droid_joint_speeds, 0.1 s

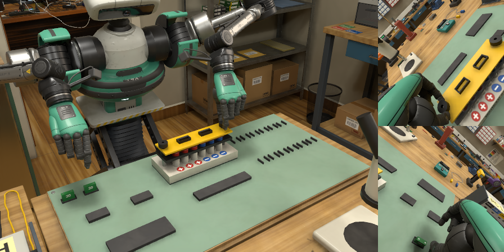R joints 128 87 -104 138 68 -72 55, 449 -256 990, 8 0 -100, 100 1 8, 19, tips 15 23 125, 15 71 125, 6 44 74, -10 40 66, -22 39 59. L joints 143 56 -121 128 80 -58 58, 474 126 987, 0 0 -100, -96 30 0, 9, tips 15 -30 124, 15 -63 126, 7 -44 64, -10 -41 57, -21 -41 52. Torso joints 195. Base. Camera 1207 -392 1475, -76 43 -49, 50 87 -3

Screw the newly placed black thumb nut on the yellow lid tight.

[0.00, -0.01, 0.00, 0.00, 0.00, -0.01, 0.01, 0.80, 0.000, 0.000, 0.000, 0.000, 0.000, 0.000, 0.000, 0.000, 0.000, 0.000, 0.000, 0.000, 0.000, 0.000, 0.000, -0.43, 0.26, 0.32, -0.39, 1.19, 0.32, -2.66, 1.00, 0.000, 0.000, 0.000, 0.000, 0.000, 0.000, 0.000, -0.003, -0.013, 0.000, 0.000, 0.000, -0.003, -0.009, -0.005, 0.000, 0.000, 0.000, 0.00]
